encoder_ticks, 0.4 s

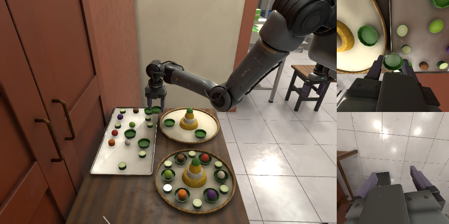R joints 0 0 16 100 -1 -100 -14, 418 -348 851, 0 0 -100, 0 -100 0, 94. L joints 18 13 26 74 31 -97 94, 453 546 865, 0 1 -100, 44 90 1, 55. Torso joints 525. Base. Camera -469 709 1462, 81 -20 -55, -24 -97 0
2048,2045,2226,3186,2031,911,1887,94,2247,2201,2349,2895,2398,946,3116,55,525,0,0,2048

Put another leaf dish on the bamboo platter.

2048,2045,2225,3185,2031,912,1887,94,2158,2141,2255,3033,2376,915,3253,51,525,0,0,2048
